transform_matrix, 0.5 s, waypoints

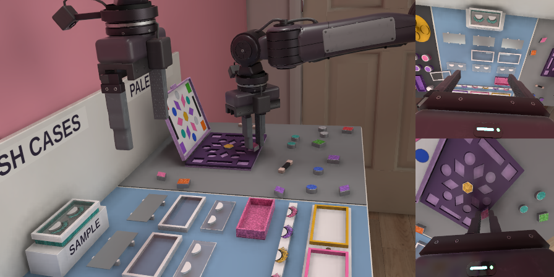R 400 -189 37, 0 0 -100, -73 -69 0, 18. L 469 201 209, 0 0 -100, 0 -100 0, 110. Base. Camera 212 715 391, 29 -89 -35, -96 -29 -7
right matrix: 0.689 -0.725 -0.002 0.400 -0.725 -0.689 -0.004 -0.189 0.001 0.005 -1.000 0.037; gripper: 0.018
left matrix: 1.000 0.000 -0.001 0.469 0.000 -1.000 -0.001 0.201 -0.001 0.001 -1.000 0.209; gripper: 0.110
base: 0.000 0.000 0.000

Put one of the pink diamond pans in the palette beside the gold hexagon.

right matrix: 0.524 -0.852 -0.005 0.465 -0.852 -0.524 0.000 -0.174 -0.003 0.004 -1.000 0.036; gripper: 0.013
left matrix: 1.000 0.000 -0.003 0.469 0.000 -1.000 -0.003 0.202 -0.003 0.003 -1.000 0.208
